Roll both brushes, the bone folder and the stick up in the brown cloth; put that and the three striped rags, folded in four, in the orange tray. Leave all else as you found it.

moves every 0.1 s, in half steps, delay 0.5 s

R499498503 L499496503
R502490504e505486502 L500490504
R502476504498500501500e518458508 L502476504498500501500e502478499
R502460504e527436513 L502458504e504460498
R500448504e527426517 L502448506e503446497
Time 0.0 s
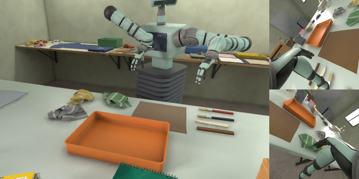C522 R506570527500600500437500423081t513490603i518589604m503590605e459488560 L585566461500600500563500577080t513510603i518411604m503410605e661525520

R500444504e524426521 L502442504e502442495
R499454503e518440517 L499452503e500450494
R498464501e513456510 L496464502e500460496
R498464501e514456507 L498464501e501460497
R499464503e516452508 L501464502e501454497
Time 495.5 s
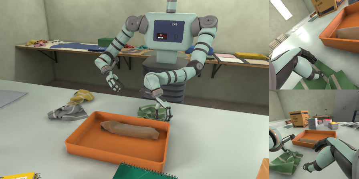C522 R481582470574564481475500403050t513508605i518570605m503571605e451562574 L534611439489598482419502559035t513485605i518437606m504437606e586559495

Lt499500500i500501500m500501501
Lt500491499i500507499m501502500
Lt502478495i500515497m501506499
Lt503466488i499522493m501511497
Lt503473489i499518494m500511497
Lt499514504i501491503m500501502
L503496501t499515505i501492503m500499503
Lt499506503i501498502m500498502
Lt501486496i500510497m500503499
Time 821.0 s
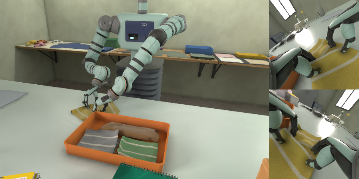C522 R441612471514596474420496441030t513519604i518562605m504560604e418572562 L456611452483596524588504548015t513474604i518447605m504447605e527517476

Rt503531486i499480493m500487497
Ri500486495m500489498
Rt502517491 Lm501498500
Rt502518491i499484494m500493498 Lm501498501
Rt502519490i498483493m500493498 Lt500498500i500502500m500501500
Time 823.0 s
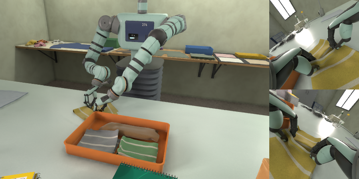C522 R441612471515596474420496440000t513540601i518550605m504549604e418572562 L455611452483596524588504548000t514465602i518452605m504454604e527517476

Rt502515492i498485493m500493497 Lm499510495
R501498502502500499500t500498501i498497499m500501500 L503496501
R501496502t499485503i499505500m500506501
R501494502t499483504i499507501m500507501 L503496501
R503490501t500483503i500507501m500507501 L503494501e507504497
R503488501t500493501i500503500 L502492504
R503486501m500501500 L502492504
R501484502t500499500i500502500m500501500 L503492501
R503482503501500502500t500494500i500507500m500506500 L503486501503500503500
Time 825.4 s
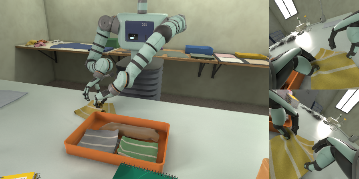C522 R443600472510597479420495440045t513511605i518568605m503568605e423574560 L456601452477591535588504548000t513465603i517452605m504455604e533512472

R500512500e491496495
R500516500e490496496
R500520500e494496496
R502520499
R500518500501500502500
R500516500
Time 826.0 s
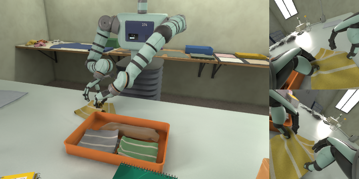C522 R443602472509597479420495440046t513510605i518569605m503568605e423574560 L456601452477591535588504548000t513465603i517452605m504455604e533512472

R502512499
R502508499
hold
hold
hold
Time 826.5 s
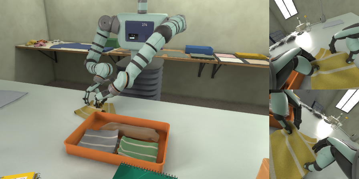C522 R443607472509597480420495440046t513510605i518569605m503568605e422574560 L456601452477591535588504548000t513465603i517452605m504455604e533512472

hold
R502498504t500505500i500495500m500495500
L503494503
R503498501497500499500t500505500i500495500 L503492503
Rt500507499i500496500m500498499 L501492502502500499500e502502499
Rt501521495i500487498m500493498 L501492502e502504499
R501496502t503533488i500479494m500488496 L503492501
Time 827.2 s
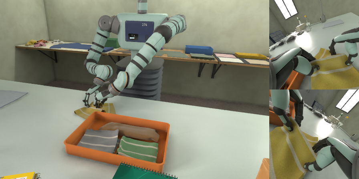C522 R443610471509598480420495440046t513510605i518569605m503568605e422573560 L456601452477591535588504548000t513465603i517452605m504455604e533512472

Rt503532486i499478492m500487496 Li499523488
Rt503522490i499484494m500489497 L502494504
Ri499486495m501492499 L502494504
Rt503517491i500484494m501493499 L503492501
Rt503519490i500482493m501492498
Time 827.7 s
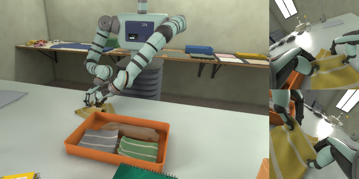C522 R443610471509597479420495440027t513521604i518560605m503562604e421574560 L456600452477591536588503548000t513465603i517452605m504455604e533512472

R501496502t503520489i501481492m500490497 L503494501
Rt503521489i502480492
R501496502t504522488i503480491m500490496
Rt503523487i502479490 L502494504
R503496501i499478490m501489496
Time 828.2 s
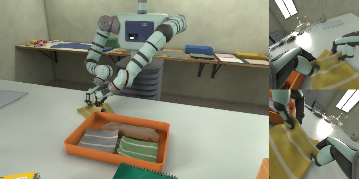C522 R443610471509597479420495440000t514538600i516550603m504550603e421574560 L456599452477591536588503548000t514465603i518452605m504455604e534511472

L503496501
Rt502524486m501490495
Ri499477489m500489495
R501496502t502525485
Rt502526485
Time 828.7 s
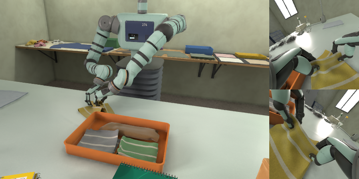C522 R443610471509597479420495440000t515538601i517550604m503548604e421574560 L456598452477591536588503548000t514465603i518452605m504455604e534510472

Ri499477488m501489494
hold
Ri499476488m501488494
hold
R503494501
R501486502497500499500t502527484 L501492502496500500500
R500476504494500496500 L503488501490500497500
R499464507491498493500e482494509 L503484501490500496500
R499458507490498491500i499475487e479492511 L504478500487498495500
R500454504490498491500 L504476500485496495500
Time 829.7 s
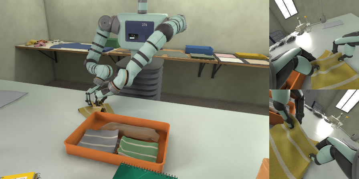C522 R443610471509597479420495440000t516537602i517549605m504547605e421574560 L456598452477591536588503548000t514465603i518452605m504455604e534510472

R502452504489496494500 L505474502486496497500
R503448501488496496500 L510470503488496496500
R504444500488494496500 L512462504488494496500
R506444498488490496500e481488497 L514458503487490499500
R507446497490488497500e477486492 L516458502487488499500
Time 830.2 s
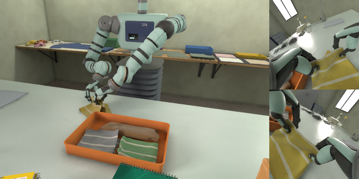C522 R442603472514595473420495440000t516537602i517550605m504547605e418573563 L456596452480594528588504548000t514465603i518452605m504455604e534506471

R509456496491488499500e480488489 L520464501490488497500
R510468494494488500500e482488488 L522474500493488499500
R513476488496484500500 L524482496494486500500
R517482484494482502500 L529484492494482500500
R520486481494480502500 L534488493494480500500
